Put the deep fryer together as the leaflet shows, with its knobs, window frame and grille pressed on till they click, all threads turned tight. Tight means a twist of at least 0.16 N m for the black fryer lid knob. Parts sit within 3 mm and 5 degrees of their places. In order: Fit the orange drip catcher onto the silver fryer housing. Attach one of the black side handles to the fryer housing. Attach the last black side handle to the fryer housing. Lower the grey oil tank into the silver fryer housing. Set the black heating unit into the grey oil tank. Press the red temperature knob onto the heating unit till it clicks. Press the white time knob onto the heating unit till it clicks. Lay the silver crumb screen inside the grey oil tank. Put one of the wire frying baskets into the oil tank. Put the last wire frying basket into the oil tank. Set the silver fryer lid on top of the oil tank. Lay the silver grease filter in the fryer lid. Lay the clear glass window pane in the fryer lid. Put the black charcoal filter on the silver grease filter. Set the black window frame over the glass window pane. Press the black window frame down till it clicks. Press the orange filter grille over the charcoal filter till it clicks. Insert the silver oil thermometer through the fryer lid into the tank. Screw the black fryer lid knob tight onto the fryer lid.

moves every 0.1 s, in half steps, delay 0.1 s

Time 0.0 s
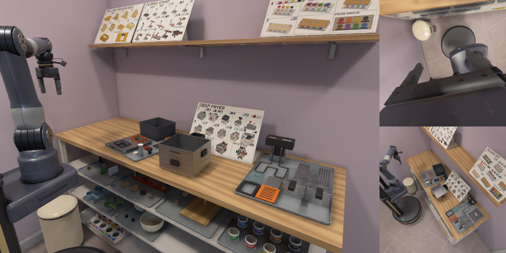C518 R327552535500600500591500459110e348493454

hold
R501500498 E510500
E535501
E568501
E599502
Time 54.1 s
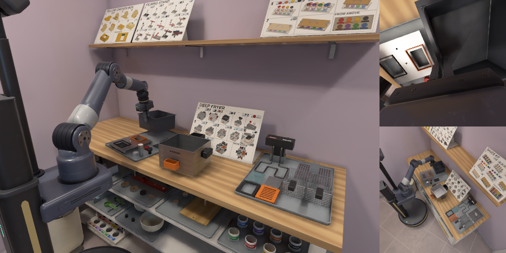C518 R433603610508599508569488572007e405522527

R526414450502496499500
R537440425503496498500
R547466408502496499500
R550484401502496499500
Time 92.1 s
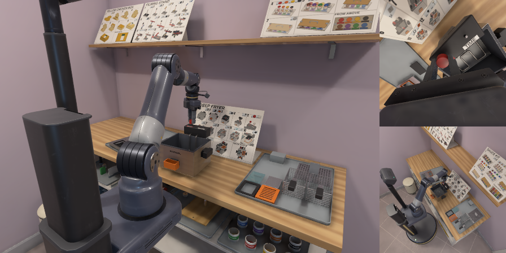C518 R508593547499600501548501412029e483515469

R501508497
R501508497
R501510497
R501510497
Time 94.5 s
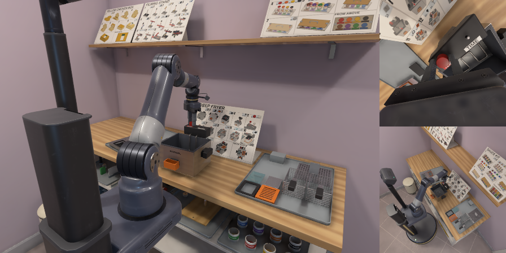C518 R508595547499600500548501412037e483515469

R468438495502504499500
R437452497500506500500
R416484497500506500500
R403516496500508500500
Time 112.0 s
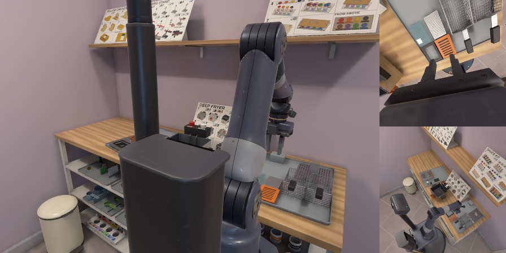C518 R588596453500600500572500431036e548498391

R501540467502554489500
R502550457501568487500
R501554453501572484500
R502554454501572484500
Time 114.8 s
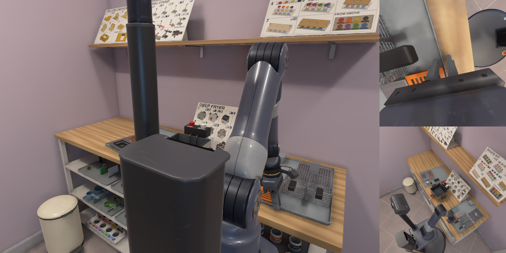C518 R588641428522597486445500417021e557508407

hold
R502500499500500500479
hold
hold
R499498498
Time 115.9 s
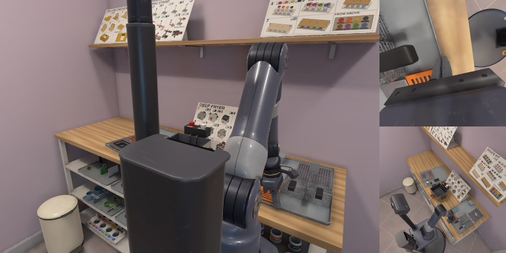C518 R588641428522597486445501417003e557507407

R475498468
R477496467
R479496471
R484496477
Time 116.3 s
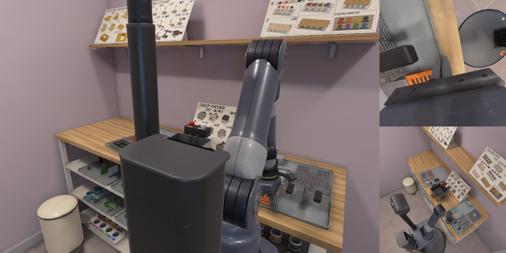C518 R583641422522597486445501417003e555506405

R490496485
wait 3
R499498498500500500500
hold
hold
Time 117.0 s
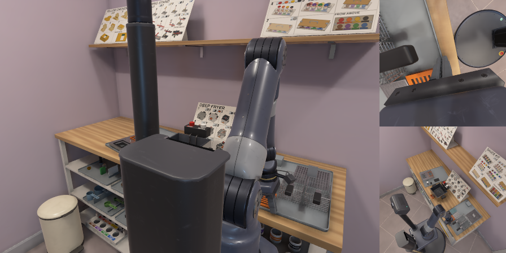C518 R582641421522597486445501417003e555505405

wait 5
R499500498500500500510
hold
hold
hold
R502498499
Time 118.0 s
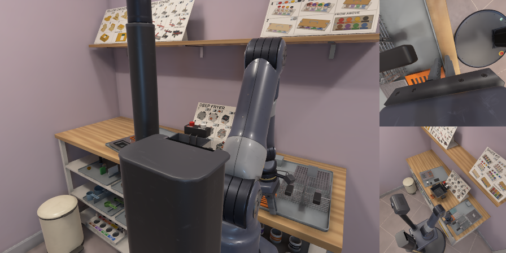C518 R582641421522597486445501417013e555505405

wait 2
R500494500
R499472498498500501503
R499446496
R500420497
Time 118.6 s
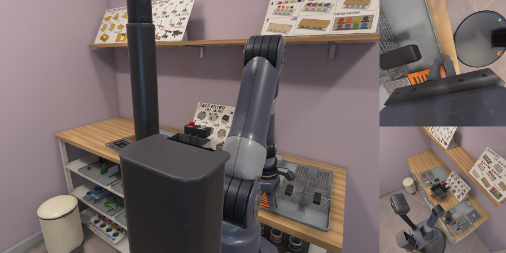C518 R582635421521597485445500417016e551502399

R502404499
R504400502
R513404508501500502500
R534424527502500503500
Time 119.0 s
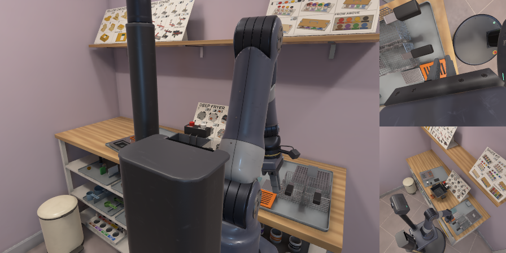C518 R583613422521597486445500417016e541495382

R553446548502500503500
R567478560502500506500
R572504564503500508500
R575516567505500507500
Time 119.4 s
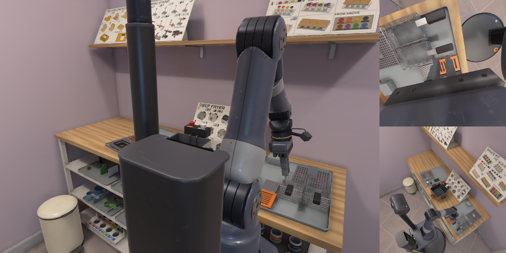C518 R597607434516598488445499417016e548497388

R573518566506500505500
R573518566505500507500
R573518566505500507500
R572518567506500505500
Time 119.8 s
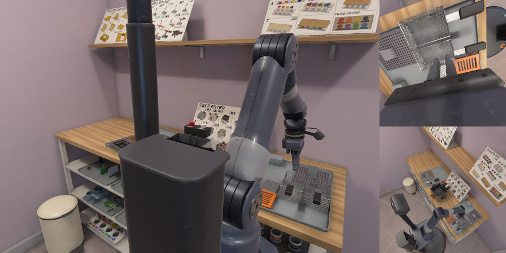C518 R613611449511599492445499416016e562506401

R573516566506502505500
R573516566505500504500
R572518567506500505500
R571518565505500507500
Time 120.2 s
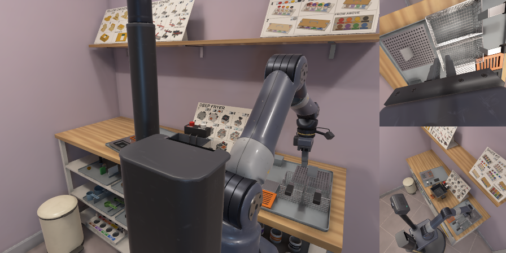C518 R629615464506600495445500417016e574519412

R573516566505500507500
R572516564506500505500
R567514560506500505500
R555510550505500504500
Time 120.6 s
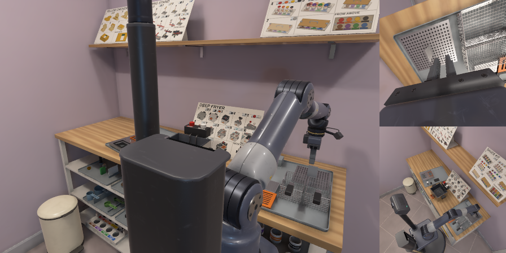C518 R645618479501600498445499417016e587540421

R537508535
R519502516
hold
hold
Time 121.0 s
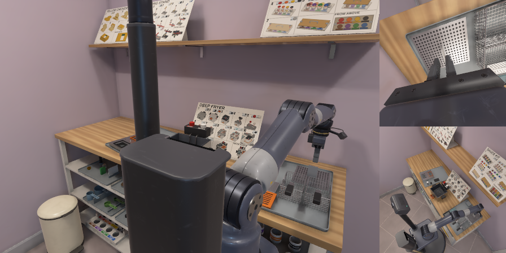C518 R650619483500600500445500417016e591550425

hold
hold
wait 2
R496518501
R492540503
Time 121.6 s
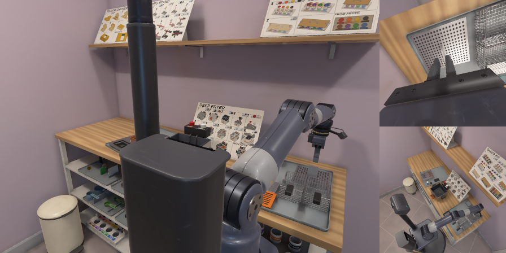C518 R650621484500600500445500417016e591550425

R492548503
R497544500
R499534498
R499524498
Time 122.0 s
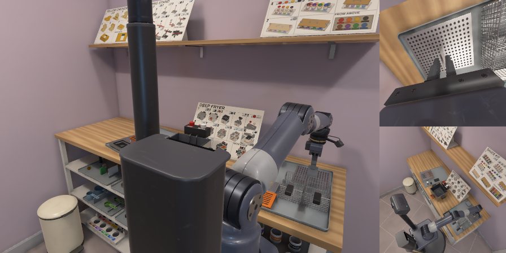C518 R649631484500600500445500417016e591554426

R499512498
hold
hold
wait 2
R499498498501500502484
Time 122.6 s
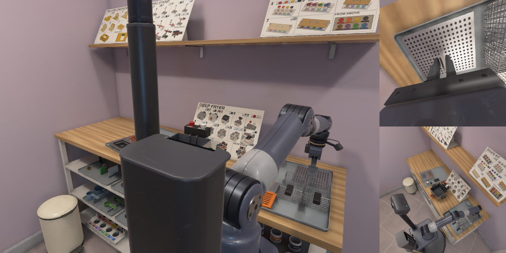C518 R649633484500600500445500417016e591554426

hold
hold
hold
hold
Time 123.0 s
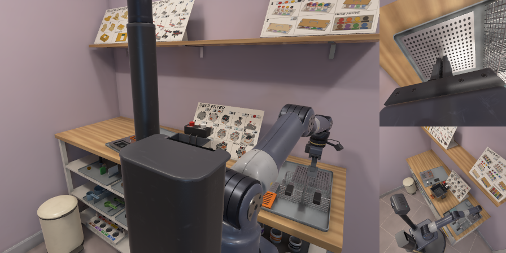C518 R649633484500600500445500417004e592554426

hold
R499470498
R499438498
R494410502502498499500
R482398503500494500500
R459402507500486500500
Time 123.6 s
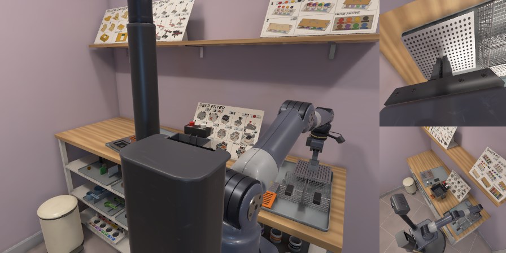C518 R648618484500600501446500416004e589547424

R435420512500480500500
R413442515499474498500
R401460516500470500500
R398468518500470500500
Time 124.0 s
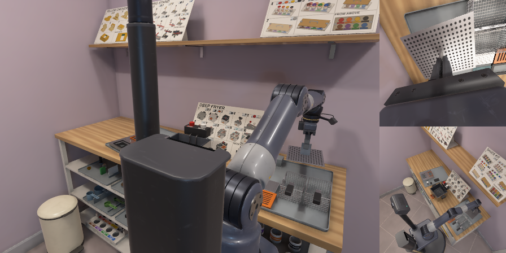C518 R632603487501600500461500408004e577531423

R398470518500470500500
R396470519500468500500
R398470518500468500500
R395470518500468500500
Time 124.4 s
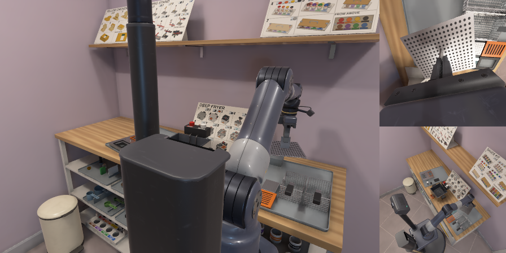C518 R610597492501600500484501401004e564521422

R397470517500470500500
R397470517500470500500
R398470518501468502500
R396470519501468502500
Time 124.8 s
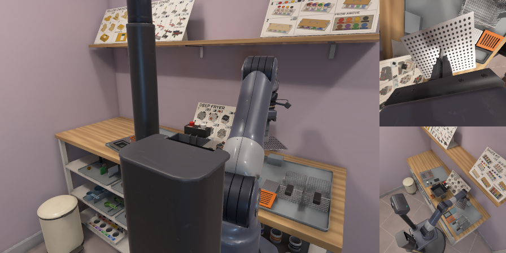C518 R587591496501600501508501400004e553515420

R398470518500470500500
R397470517500470500500
R397470517500468500500
R397472517500468500500
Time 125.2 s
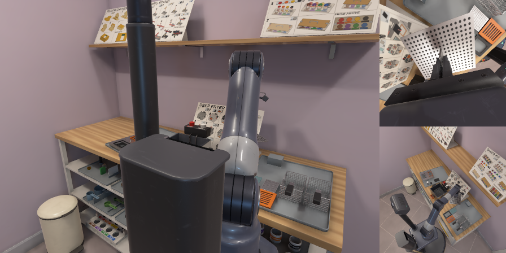C518 R564585501501600501532501405004e543512420

R398470518500470500500
R398470518501468502500
R399472517501468502500
R398472516500470500500
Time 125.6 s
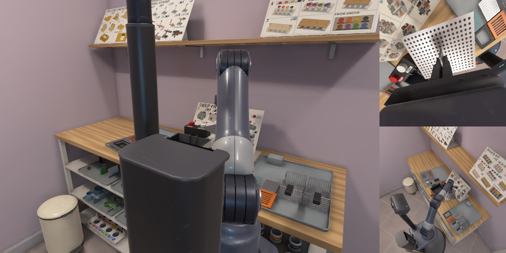C518 R541580505501600501554501416004e533513422

R397470517500470500500
R399472517500470500500
R399474517500468500500
R398484516500468500500
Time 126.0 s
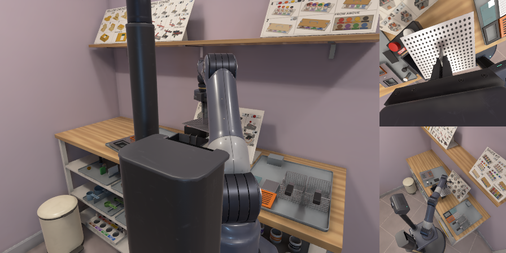C518 R518574510501600501572500431004e524517426

R403498515501472502500
R426524510501478502500
R457550506502486499500
R480564502500494500500
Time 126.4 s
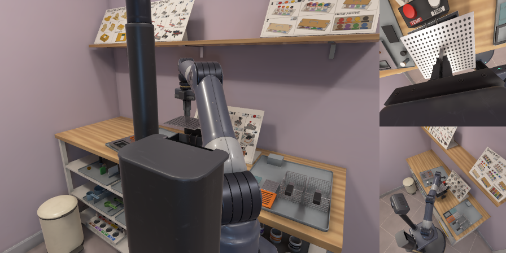C518 R500577513501600502584500446004e516522430

R493568500501498502500
R500560497
R502548496
R502526496
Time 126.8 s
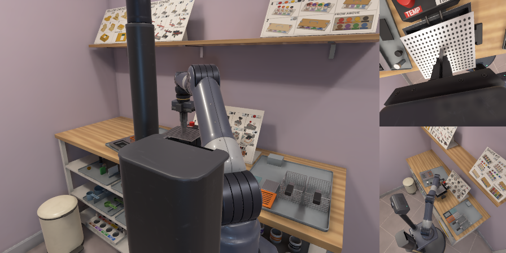C518 R498591514500600502585501448004e516523431

R500506497
hold
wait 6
R502496496
hold
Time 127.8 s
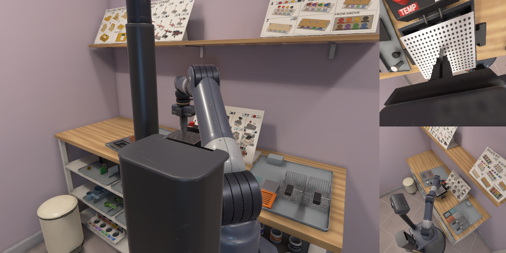C518 R498593514501600502585501448004e516523431

hold
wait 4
R502510496
R503522498499500498500
R503528498
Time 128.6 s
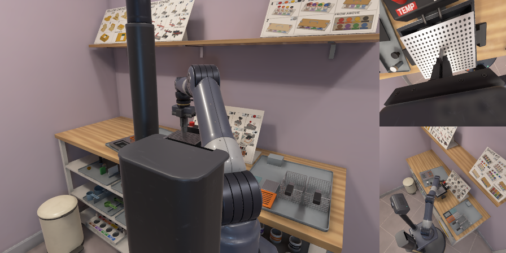C518 R498596513501600502585500448004e516524432

R502532496
R502540496
R500550497
R500554497
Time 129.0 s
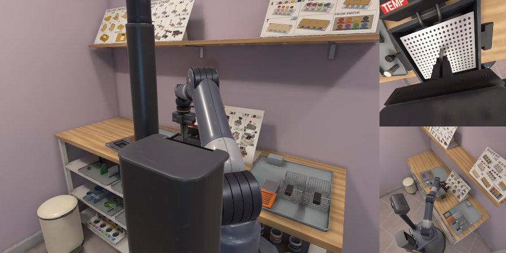C518 R498606513501600501585500448004e515526433

R500552497
R500546497
R500538497
R500520497
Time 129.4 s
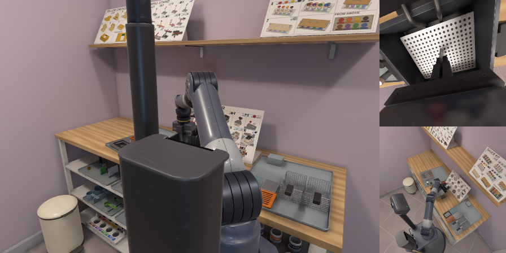C518 R498617513501600501585500448004e515529436

hold
hold
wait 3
R502502499
R502508499
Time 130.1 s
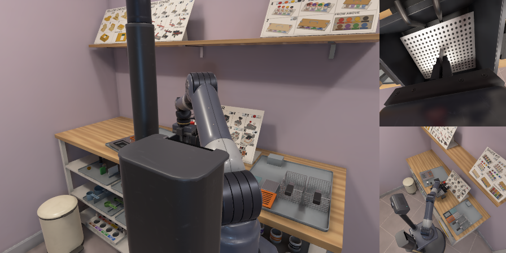C518 R498618514501600502585500448004e515529436

R502510499
R502508499
R502504499
hold
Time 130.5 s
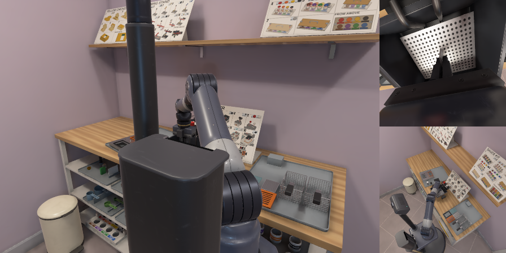C518 R498620514501600502585500448004e515530437

hold
R500500497500500500510
R500500497500500500506
hold
hold
